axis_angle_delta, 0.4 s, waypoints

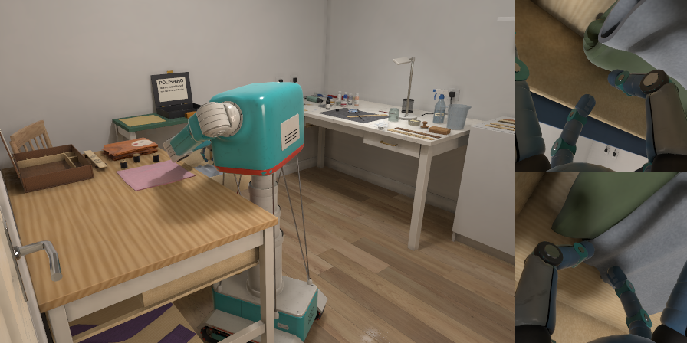R 493 -353 698, 4 4 -100, 49 87 6, 22, tips 0 -18 123, 96 0 108, 0 18 123, -96 0 108. L 295 -244 729, -20 -60 -77, 47 63 -62, 22, tips 0 18 123, 92 0 112, 0 -17 123, -95 0 110. Base. Camera -637 1358 1383, 41 -84 -35, -90 -43 -2

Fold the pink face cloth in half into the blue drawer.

right position: 0.0 1.1 8.5; rotation: -0.55 0.34 -0.76 3.0; gripper: 2.2; index: 0.0 0.0 0.0; middle: 0.0 0.0 0.0; ring: 0.0 0.0 0.0
left position: 3.7 8.2 11.1; rotation: 0.90 -0.41 -0.13 18.3; gripper: 2.2; thumb: 0.0 0.0 0.0; index: 0.4 0.0 -0.4; middle: 0.0 0.0 0.0; ring: -0.2 0.0 -0.2
base: 0.0 0.0 0.0
